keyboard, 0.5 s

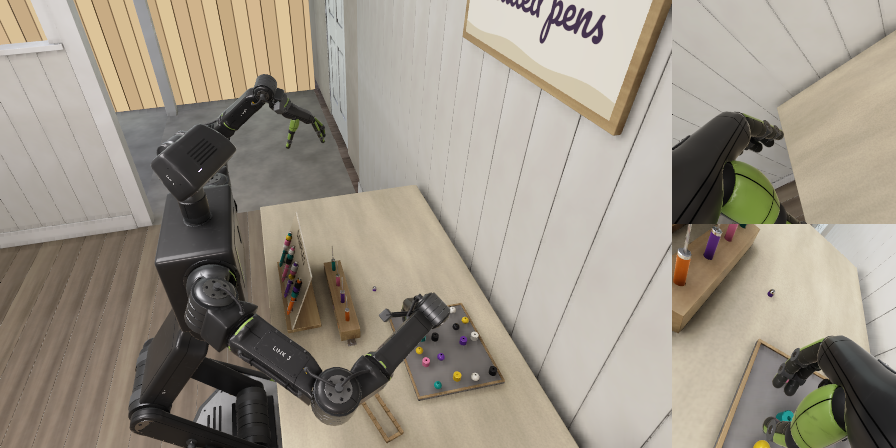R 159 972 766, 0 100 0, -7 0 100, 29, tips 15 25 125, 24 69 125, 6 69 125, -10 40 66, -21 39 60. L -133 687 1325, 0 100 0, -95 0 -30, 96, tips 15 12 123, 21 -106 124, 4 -106 125, -13 -107 122, -28 -104 102. Base. Camera 1035, -3 62 79, 100 5 0

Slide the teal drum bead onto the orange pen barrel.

R> d32 f12 w7 q6 x1
